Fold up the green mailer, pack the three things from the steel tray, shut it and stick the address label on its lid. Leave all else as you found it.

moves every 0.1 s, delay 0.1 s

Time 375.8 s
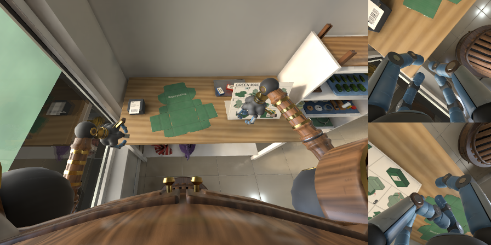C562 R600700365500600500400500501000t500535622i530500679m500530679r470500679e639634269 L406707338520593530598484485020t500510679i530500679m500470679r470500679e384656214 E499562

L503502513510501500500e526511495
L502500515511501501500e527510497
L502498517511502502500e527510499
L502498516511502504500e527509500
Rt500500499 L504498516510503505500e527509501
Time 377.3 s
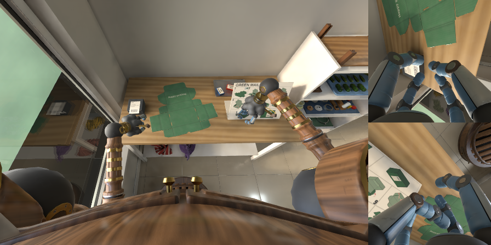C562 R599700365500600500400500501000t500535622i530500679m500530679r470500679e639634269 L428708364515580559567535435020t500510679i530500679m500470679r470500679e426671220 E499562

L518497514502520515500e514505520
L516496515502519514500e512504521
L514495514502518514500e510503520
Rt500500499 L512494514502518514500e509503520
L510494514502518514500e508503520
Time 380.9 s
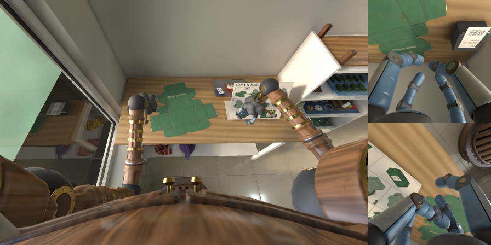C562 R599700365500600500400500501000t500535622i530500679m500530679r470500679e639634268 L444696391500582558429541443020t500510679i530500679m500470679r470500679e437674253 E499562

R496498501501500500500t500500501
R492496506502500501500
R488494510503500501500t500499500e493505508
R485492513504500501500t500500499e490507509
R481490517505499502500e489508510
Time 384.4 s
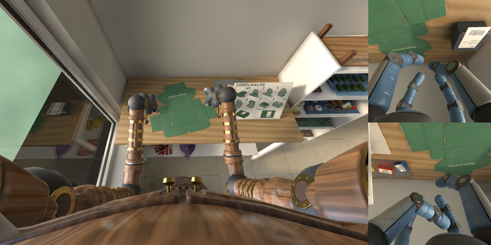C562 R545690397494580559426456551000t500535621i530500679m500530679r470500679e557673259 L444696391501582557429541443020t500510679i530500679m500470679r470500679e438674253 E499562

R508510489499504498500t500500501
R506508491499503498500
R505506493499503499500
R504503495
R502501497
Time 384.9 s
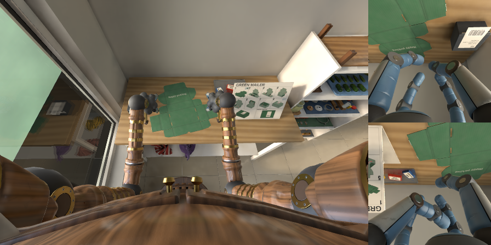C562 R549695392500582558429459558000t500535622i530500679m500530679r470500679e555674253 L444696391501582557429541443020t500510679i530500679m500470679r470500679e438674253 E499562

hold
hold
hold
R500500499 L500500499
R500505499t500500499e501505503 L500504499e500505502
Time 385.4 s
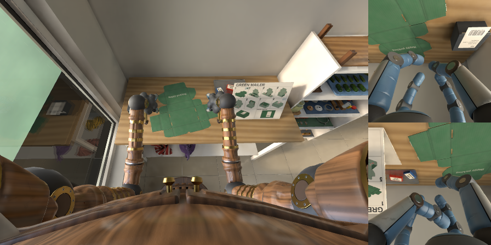C562 R550696391500582557430459558000t500535623i530500679m500530679r470500679e555674253 L444696391501582557429541443020t500510679i530500679m500470679r470500679e438674253 E499562

R500512499e501513503 L500512499e500513502
R500517499e501519503 L500518499e499519502
R500516499e501519502 L500517499e499519502
R500511499e501513502 L501511499e500513502
R500504499t500500501
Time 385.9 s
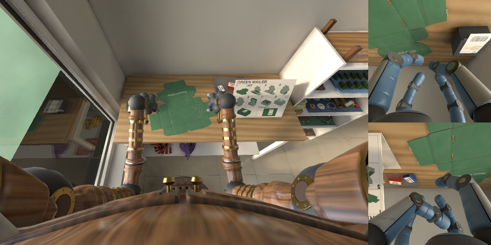C562 R550696391500582557430459558000t500535621i530500679m500530679r470500679e555673253 L445696391501582557429541443020t500510679i530500679m500470679r470500679e437673253 E499562

hold
hold
hold
hold
R499512518496497499500 L497512507496497500500
R499523537493495499500 L494524516492494499500
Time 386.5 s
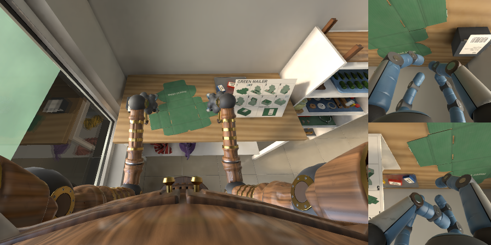C562 R550696391500582557430459558000t500535622i530500679m500530679r470500679e555674253 L445696392501582557429541443020t500510679i530500679m500470679r470500679e438674253 E499562

R499527546492494499500 L494528521491494499500
R498527545491494499500 L494527520492494499500
R498526543491493499500t500499499e519482558 L494526518492494499500
R499524541492493499500e518478558 L494525516492494499500
R500523540493494499500 L494524515492494499500
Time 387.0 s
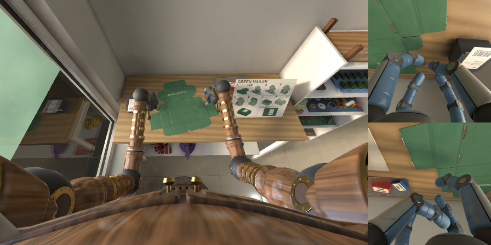C562 R549711414497590543422470556000t500535622i530500679m500530679r470500679e565668281 L441711401496590544437531429020t500510679i530500679m500470679r470500679e435671268 E499562

R498523539493494500500 L494523515492494499500
R498522536493495500500 L495521515493495499500
R499519532494495500500t500501501 L495519514494496499500
R498516528495495500500 L495517512495496499500
R499508516 L497510506497497499500
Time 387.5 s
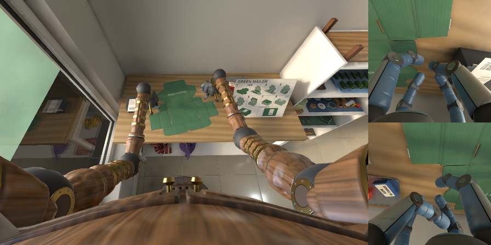C562 R549725434494596529416479551000t500534622i530500679m500530679r470500679e569652310 L438725410493595529445521419020t500510679i530500679m500470679r470500679e434667285 E499562

hold
Rt500499499
hold
hold
Rt500500501
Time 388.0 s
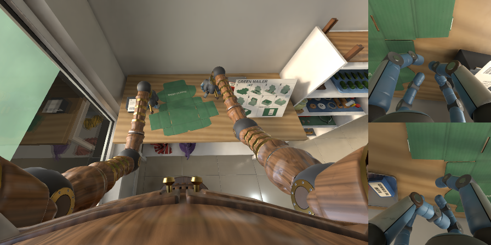C562 R549727439493596527415480549000t500534622i530500679m500530679r470500679e568647317 L438727411493596526448519417020t500510679i530500679m500470679r470500679e434665288 E499562

R499500501 L500500501
R499500500t500501500 L501500501
Rt500500499
hold
L500499499
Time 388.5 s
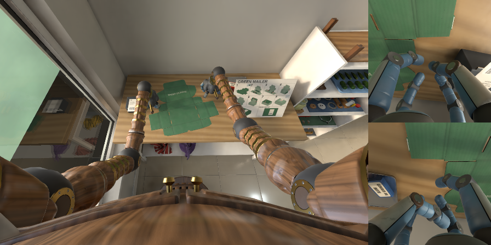C562 R549728439493596527415480549000t500535622i530500679m500530679r470500679e568647316 L438728412493596526448519417020t500510679i530500679m500470679r470500679e434665288 E499562

hold
R500507499t500500501 L499507500
R499525500 L498525500
R498533500500500499500 L498533500501501500500
R499523499 L499524499
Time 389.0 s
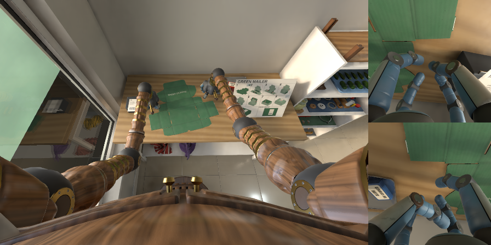C562 R548733439493596527415480549000t500534622i530500679m500530679r470500679e567646318 L437733413493596526448519417020t500510679i530500679m500470679r470500679e434665290 E499562

R499510499 L499512498
R500506498 L500507498
R501505497 L500505498
L500504498
R500503499i502497501 Li505502503
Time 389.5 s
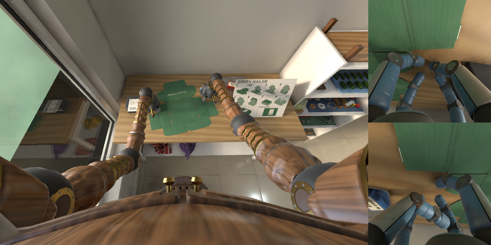C562 R548741440494596527415481549000t500534622i528502678m500530679r470500679e565644321 L437741413494596527447520417020t500510679i528499677m500470679r470500679e434665289 E499562

Rt500500499i505495502 Li506504503
Ri507494503 Li507506504
R500502497i508493504 L501503498i508507504
R498503493i508492503 L507505495i509507504
R497504489 L511506490i510507504
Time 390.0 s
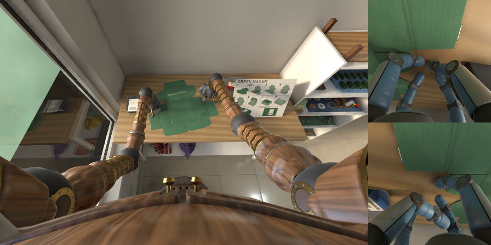C562 R548741440494596527415481549000t500534622i528500678m500530679r470500679e565644321 L438741413494596527447520417020t500510679i527500677m500470679r470500679e434665290 E499562

R496504487i511494504 L510505485499501500500i513506505
R498504484i512497505 L507505483499502500500t500502501i513503505
R501504476499502500500i513502505 L504505482499503500500t500503502i513500505
R503504469499503500500i513505505 L502505480499503500500i513498505
R503504466499503500500i513506505 L501505480499503500500t500505503i513498505
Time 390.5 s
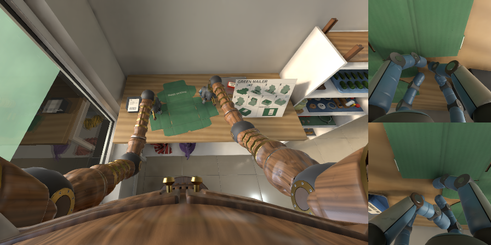C562 R547741433494596527416481551000t500534621i526498676m500530679r470500679e566651313 L441741407495596527445520419019t500508678i524501676m500470679r470500679e435667284 E499562

R503503466499503500500i513504505 L501505480499504500500t500506504i513499505
R503503467499503499500t500500499i513500505 L502505480499504501500
R502504467499504499500i513495505 L502505481499503501500t500502501i507504504
R502504467499504500500i513491505 L502506480499503500500t500504500i508507504
R503504467499503499500i512491505 L502506480498503500500t500505500i509509504
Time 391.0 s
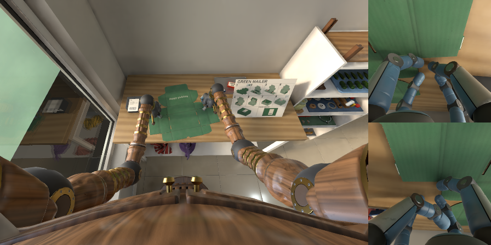C562 R548741416496596527419481556000t500534621i527506677m500530679r470500679e566662295 L442741398496596527440519423018t500508679i526496677m500470679r470500679e435670275 E499562

R503505467499503499500t500500501i512491505 L501505481498503500500t500507501i513510505
R503505467499504499500i512490504 L501505481499503500500t500507503i513510505
R503505467499504499500 L501505480499504500500i513509505
R503505467499503499500 L502505480499504501500t500502503
R503505466498503499500i512492504 L502506480499503501500t500497501i513505505
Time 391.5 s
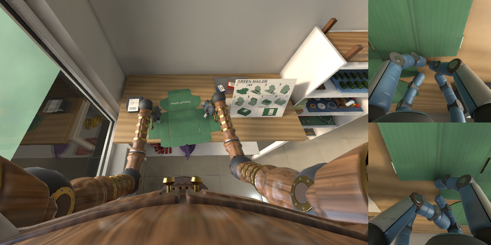C562 R550741400497596526424481562000t500534621i527500677m500530679r470500679e563669278 L443741389498596526435519426022t500512678i525502676m500470679r470500679e436672267 E499562

R503505467499504499500i511495504 L502506480498503500500t500493500i513501505
R503505467499504499500i511498504 L502506480498503500500
R503505467499503499500i510502504 L502506481499503500500t500503501i506497504
R503505467499503499500t500500499i509504504 L502505481499504500500t500507501i509497504
R502504471499503499500i508502504 L502504483t500507501i512499505
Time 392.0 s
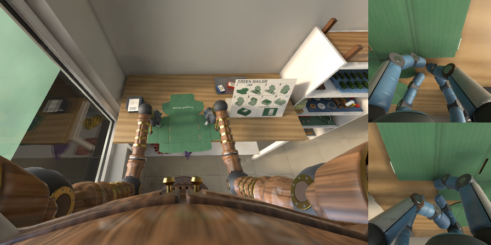C562 R551741383499597525428482567000t500534622i526500675m500530679r470500679e558673261 L444742380500597525431518430014t500504678i524499676m500470679r470500679e437673258 E499562

R501504483i508498504 Lt500507500i513503505
Rt500500501i508493504 L501504495499501501500t500510502i513507505
R500503499i509491504 Lt500511504i513509505
hold
R503500502i509491504 Lt500496501i506503504
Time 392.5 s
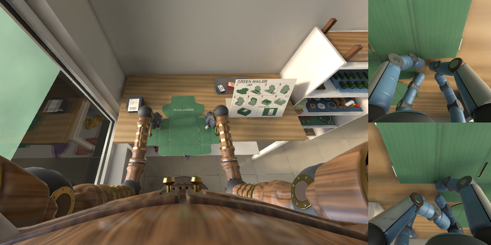C562 R552741376500597525430482569000t500534621i525504675m500530679r470500679e556674255 L444742377500597525429517432022t500512677i525498676m500470679r470500679e437674256 E499562

R510491511500499499500i509491504 Lt500492500i507503504
R513490515t500500499i507491504 L499505497500500500500i508503504
R508502510500499500500t500500498i502498502 Lt500493499i511506505
R501512502t500500499i498503501 L500505500t500500501i513508505
R497509496i496505499 L502505503500499501500t500504502i513509505
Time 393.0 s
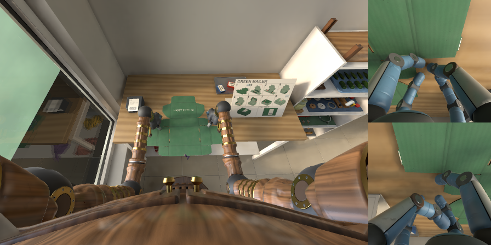C562 R555740381500597524429483568000t500534621i534494680m500530679r470500679e558673260 L444741376501597524429518432014t500504677i524499676m500470679r470500679e437674255 E499562

R496508495t500500501i498509501 L503506502t500506502i513508505
R495507495t500500501i501509502 L503506496t500505501i513505505
R496506493t500500501i503509503 L502506491500501500500t500508501i513500505
R497504488500501500500i510508505 L502506491t500508501i513497505
R498503485i513505506 Lt500511503i513494505
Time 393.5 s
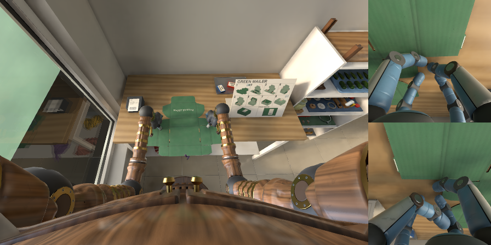C562 R554742379500597524429483568000t500534621i519502674m500530679r470500679e557673258 L446742377500597525429517432017t500507677i524503675m500470679r470500679e437674255 E499562

R499502489t500500499i513497506 Lt500512505i513492505
R499502495i513491506 Lt500509506i513491505
Ri513491506
Ri513491506 Lt500496501i502504503
Rt500500501i513491506 Lt500495500i500509502
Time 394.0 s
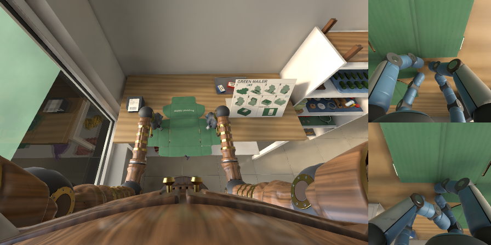C562 R554742376500597524429483569000t500534621i521506675m500530679r470500679e556674255 L446741376500597525429518432020t500510677i527496676m500470679r470500679e438674255 E499562

Ri513491505 Lt500494500
Ri513491505 Lt500500502i503509503
Lt500506504i507509504
R500504497500500499500i513491505 Lt500513505i511509504
Rt500500499i513491505 Lt500509502i513508505
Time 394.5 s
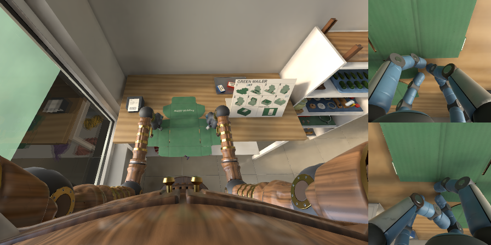C562 R553742376499597524429483569000t500534622i522504675m500530679r470500679e556674254 L446742376501597525429518432014t500503678i522500675m500470679r470500679e437674255 E499562

Rt500500498 Lt500507501
Rt500500499i513491505 Lt500508501i513503505
Ri513491505
Rt500500501i513491505
Rt500500502i513491505
